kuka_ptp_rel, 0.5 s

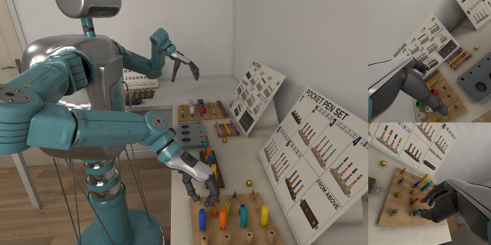R joints 101 90 -120 129 -153 63 -89, 419 -434 70, 7 -4 -100, 87 -49 8, 18, tips 15 31 123, 24 63 125, 7 64 125. L joints 52 48 -24 144 53 -115 56, 409 238 225, 0 0 -100, -100 0 0, 96, tips 15 12 123, 21 -106 124, 4 -106 125. Torso joints 285. Base. Camera 388 -909 492, 0 92 -40, 100 -3 -7

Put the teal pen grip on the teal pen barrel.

R: PTP_REL {A1 -5.11, A2 -3.82, A3 -2.54, A4 -3.76, A5 -6.78, A6 -3.19, A7 7.44}
R: GRIP(10.8)
R: SET_thumb({thumb_x -0.1, thumb_y 5.0, thumb_z -0.2})
R: SET_index({index_x 0.0, index_y -6.7, index_z -0.1})
R: SET_middle({middle_x -0.3, middle_y -5.9, middle_z -0.1})
L: PTP_REL {A1 -0.02, A2 0.03, A3 0.04, A4 0.05, A5 0.03, A6 0.00, A7 0.02}
